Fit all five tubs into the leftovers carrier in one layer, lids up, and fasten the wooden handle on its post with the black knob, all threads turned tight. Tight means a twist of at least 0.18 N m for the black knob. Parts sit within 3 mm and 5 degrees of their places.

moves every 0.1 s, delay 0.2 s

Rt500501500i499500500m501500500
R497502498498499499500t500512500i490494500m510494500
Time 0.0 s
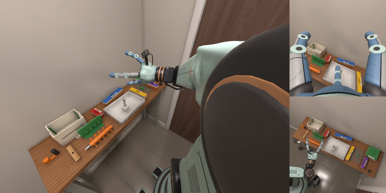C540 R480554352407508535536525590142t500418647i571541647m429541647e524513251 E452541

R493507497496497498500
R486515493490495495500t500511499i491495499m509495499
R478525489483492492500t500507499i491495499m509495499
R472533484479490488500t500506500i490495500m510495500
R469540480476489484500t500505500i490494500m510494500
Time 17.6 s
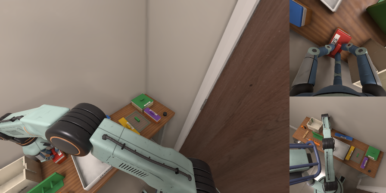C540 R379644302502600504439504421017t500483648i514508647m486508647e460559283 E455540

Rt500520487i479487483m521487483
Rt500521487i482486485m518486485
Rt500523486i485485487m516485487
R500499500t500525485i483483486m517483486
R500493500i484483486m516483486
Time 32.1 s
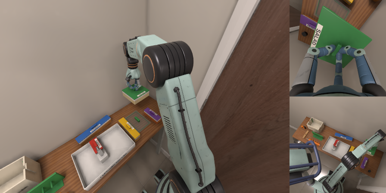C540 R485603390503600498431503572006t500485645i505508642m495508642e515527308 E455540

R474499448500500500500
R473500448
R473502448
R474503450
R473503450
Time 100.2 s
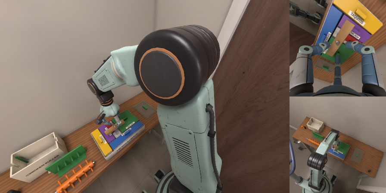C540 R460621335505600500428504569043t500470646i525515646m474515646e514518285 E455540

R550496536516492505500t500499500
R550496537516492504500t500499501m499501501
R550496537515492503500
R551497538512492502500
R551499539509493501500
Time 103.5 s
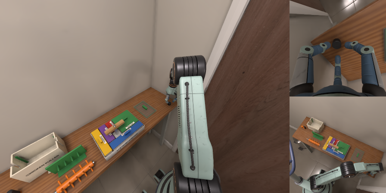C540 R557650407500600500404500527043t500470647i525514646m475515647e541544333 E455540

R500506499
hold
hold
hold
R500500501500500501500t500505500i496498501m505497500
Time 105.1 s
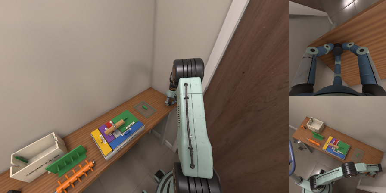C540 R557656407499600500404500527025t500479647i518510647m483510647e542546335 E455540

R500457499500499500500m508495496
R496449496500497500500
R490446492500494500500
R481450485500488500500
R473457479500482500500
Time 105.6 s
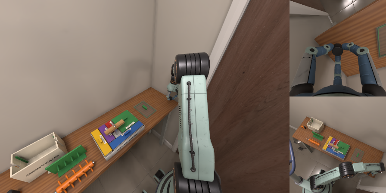C540 R557638407499600500403499525024t500480646i518510647m483510646e540539328 E455540

R466467474499478500500
R463478471499476500500
R463488471500476500500
R462493470500475500500
R463496470499476500500
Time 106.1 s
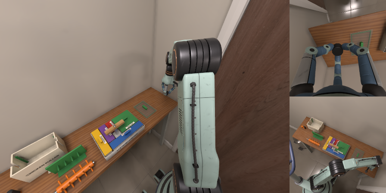C540 R543617397500600500400500496024t500480646i518510647m483510646e533526312 E455540

R462497470499475501500
R462498470499475501500
R462498471500475500500
R463499471500476500500
R462500470499475501500
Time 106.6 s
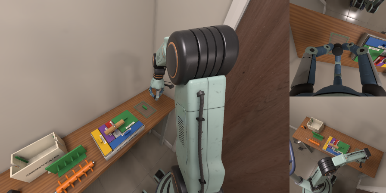C540 R522614380500600500413500450024t500480646i518510647m483510646e526519297 E455540

R462500470499475501500
R463500471500476500500
R463501471500476500500
R463502471499476501500
R464503471499476501500
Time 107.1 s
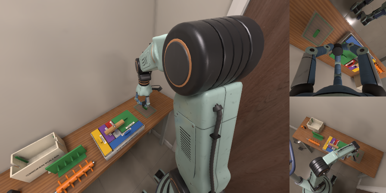C540 R499614362501600500449501414024t500480646i518510647m483510646e524515286 E455540

R462504470499475501500
R462504471499475500500
R463504472500476500500
R463504472500476501500
R466504473499478501500
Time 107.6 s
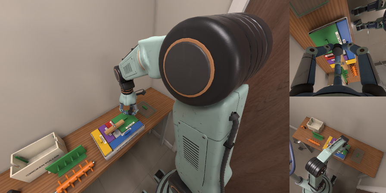C540 R478615346501600500494500400024t500480646i518510647m483510646e522515282 E455540

R471503477499481501500
R476503481499484501500
R484502487499489501500
R490501493500494500500
R496500498500498500500
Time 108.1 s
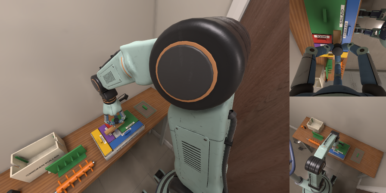C540 R460617333501600500533500406024t500480646i518510647m483510646e519515281 E455540

hold
hold
hold
hold
R500501500
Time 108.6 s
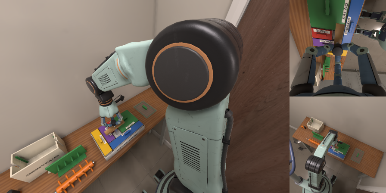C540 R458618331501600500538500408024t500480646i518510647m483510646e518516281 E455540

R500502500
R500504500i492494496m508496497
R500505500
R500505500
R500505500
R500506500
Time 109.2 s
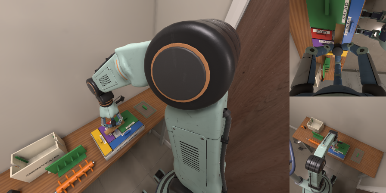C540 R458619331501600500538499408024t500480646i518510647m483510646e517516282 E455540

R500506500
R500505500
R500505500
R500505500
R500499500
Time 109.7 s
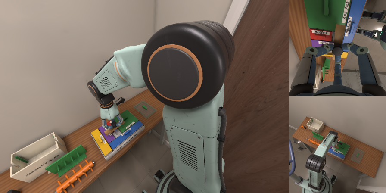C540 R458622331501600500538500408024t500480646i518510647m483510646e516516283 E455540

R500499500
hold
hold
hold
Ri491496496m507495496
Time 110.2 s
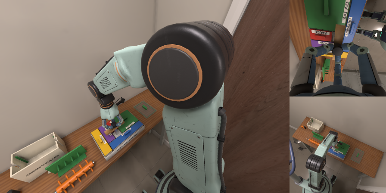C540 R458622331501600500538500408024t500480646i518510646m483510647e516516283 E455540

R500500500500513500500
R500500501500536501500
R500500501500553500500
R500500501500557500500
R499500501500557500500
R500500500500558499500
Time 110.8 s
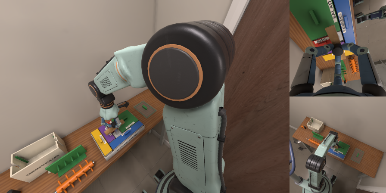C540 R458622331500600500482500402024t500480646i518510646m483510646e517516283 E455540

R500500500500558499500
R500500501500558500500
R500500501500558500500
R500500500500558500500m507493497
R500500500499558499500
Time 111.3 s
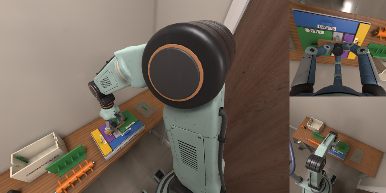C540 R458622331500600500404500472024t500480646i518510646m483511646e517516283 E455540

R500500500499558499500
R500500501500559500500
R500500500500559500500
R500500500500559499500
R500500500500559499500
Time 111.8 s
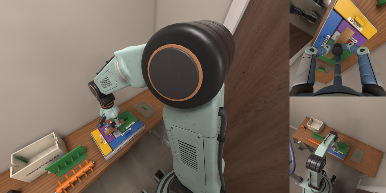C540 R458622331499600500431500572024t500480646i518510646m483510647e517516283 E455540

R500500500500557500500
R500500500500557500500
R500500500500558500500
R500500500500559500500
R500500500499559500500
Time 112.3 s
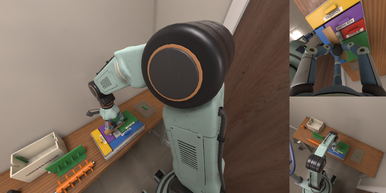C540 R458622331500600500533500594024t500480646i518510646m483510647e516516283 E455540

R500500500499558499500
R499500500500559499500t500503499i496498498m504497498
R499500500500558499500t500501500i499500500m501500500
R500500500500532500500t500498500i502501500m498501500
R500501500500486500500t500497500i503501500m497501500
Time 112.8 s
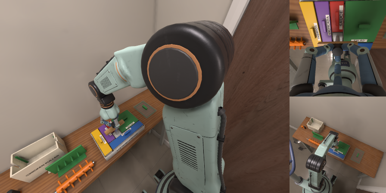C540 R458623331500600500597500523024t500480646i518510646m483510647e516516283 E455540

R500500500500453501500t500497500
R500500500500443501500i501501500
R500500500500441501500m498501500
R500500500500442500500
R500500500501443500500i501500500
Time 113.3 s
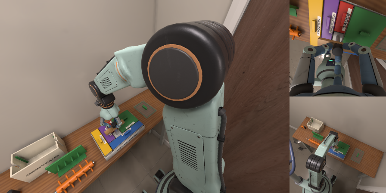C540 R458623331500600499581501559031t500476647i521512646m480512647e517516283 E455540

R500500500500441501500
R500500500500442501500
R500500500500442501500
R500500500500441500500
R500500500500442500500
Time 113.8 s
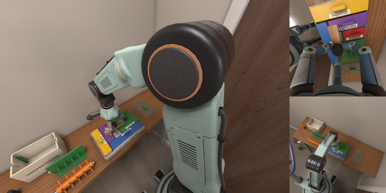C540 R458623331499600500485500599033t500476647i521512646m479512647e517516283 E455540

R500500500500442501500
R500500500500442501500
R500500500500441500500
R500500500500442500500
R500500500500441501500
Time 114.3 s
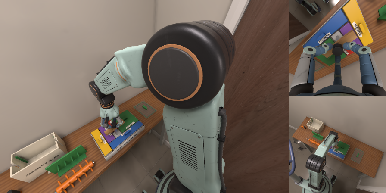C540 R458623331499600500409500541033t500476647i521512646m478512647e517516283 E455540

R500500500500443501500
R500500500501442501500
R499500500501443501500
R500500500500442500500
R500500500500442500500
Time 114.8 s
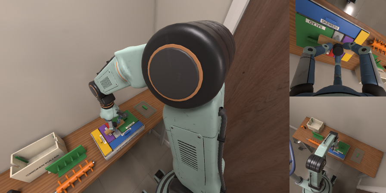C540 R458623331499600500429499429033t500476647i521512646m478512647e517516283 E455540

R500500500500442501500t500505500i496498500m505497499
R500500500500441501500
R500500500501454500500t500505500i496498500m505497500
R500500500501479500500t500500499i495498500m502499500
R500500500500495500500t500502499i497498499m503499499
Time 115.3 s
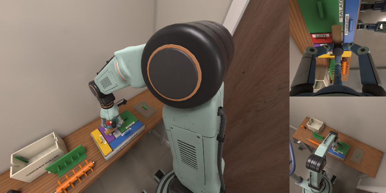C540 R458623331499600499521499402027t500479647i519511647m481511647e516516283 E455540

Rt500506498i493496497m507497497
Rt500506498i495496497m507498497
R500500500500513500500
R500500500500537500500i495496497
R501500500500553500500
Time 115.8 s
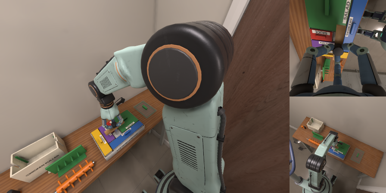C540 R458623331500600500539500408024t500481646i518511647m482509647e516516283 E455540

R501500499500558499500i493496496
R500500499499558499500i492496496m507496496
R500500500500558500500t500506497i491496496
R500500500500557500500
R500500499500558499500t500506498m507496497
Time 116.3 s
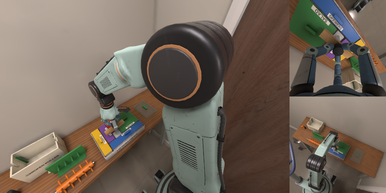C540 R458623331500600500441500419024t500480646i519509646m483510646e516516283 E455540

R500500500499559499500
R499500500500559500500
R499500500500558500500
R499500500500557500500
R499500500500559500500
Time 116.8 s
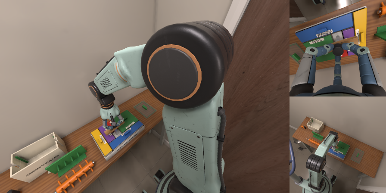C540 R458623331500600500400500505024t500480646i518509646m483509646e516516283 E455540

R499500500500558500500
R499500500500557500500
R499500500500557500500
R499500501500559500500
R499500501500559500500
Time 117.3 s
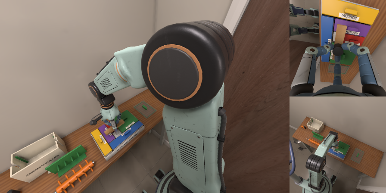C540 R458623331500600500468500595024t500480647i518509646m483509646e516516283 E455540

R499500501500559500500
R499500501500559499500
R500500501500559499500
R500500501500559500500
R500500501500558500500t500503499i496498499m504498499
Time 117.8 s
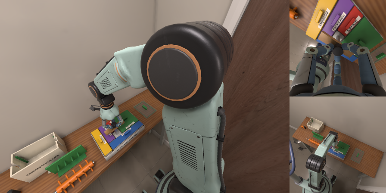C540 R458623331500600500571500571024t500480647i518510646m483509646e516516283 E455540

R500500501500558500500t500499500i500499500m501500500
Rt500498500i502501500m498501500
R500500501500486500500t500497500i503502500m497502500
R500500500500453500500
R500500500500442500500i501501500
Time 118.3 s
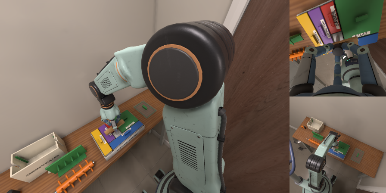C540 R458623331499600500600501495027t500478647i519509647m481510647e517516283 E455540

R500500500500442500500t500499500
R500500500500442501500
R500500500500442501500t500499500i500501500
R500500500500442501500m500501500
R500500500500443501500
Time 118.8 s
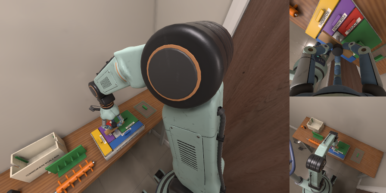C540 R458623331500600500549501587032t500476647i521511646m479511647e516516283 E455540

R500500500500442500500
R500500500500443500500
R500500500500442501500
R500500500500443501500
R500500500500442501500
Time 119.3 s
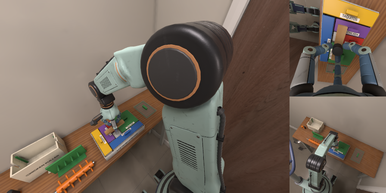C540 R458623331500600499453500588032t500475647i521512647m479512647e516516283 E455540

R500500500500442500500
R500500500501442500500
R500500500501442501500
R500500500500442501500
R500500500500442500500
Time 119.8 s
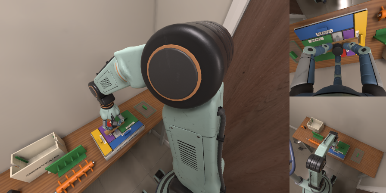C540 R458623331500600500401500488032t500475647i521512647m479512647e516516283 E455540

R500500500500442500500
R500500500500442500500
R500500500500441501500
R500500500500442501500t500505500i496498500m505497500
R500500500500442501500
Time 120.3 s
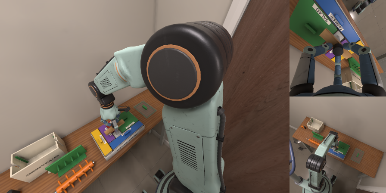C540 R458623331500600500455500411032t500475647i521512647m479512647e516516283 E455540

R500500500500454500500t500505500i496497500
R500500500501479500500t500506500i500499500m501500500
Rt500503499i497497499m505498498
Rt500506497i493494496m509495496
R500501500500500500500t500504497i493495496m508495496
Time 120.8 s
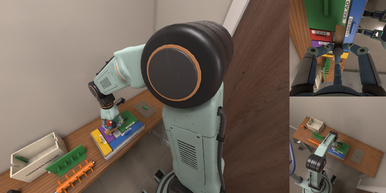C540 R458623331500600500538500407026t500481648i519512647m481511648e516516283 E455540

Ri494495497
Rm507496497
R500500501500513500500
R501500501499536500500
R501500501499553499500t500505498i493496497
R501500501500559499500t500506498m507494497
